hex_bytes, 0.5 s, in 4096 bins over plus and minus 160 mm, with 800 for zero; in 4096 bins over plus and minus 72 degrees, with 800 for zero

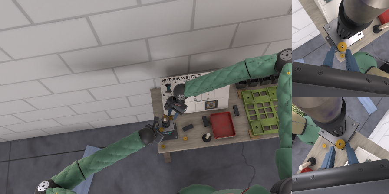R -6 1409 446, -26 91 -33, -79 0 62, 29. L -83 1409 355, 27 90 34, 78 0 -62, 28. Camera 1621, -11 92 37, 99 11 0

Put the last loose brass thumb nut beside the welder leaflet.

8638408188008007FFBEA86781D8238008007FFBE7
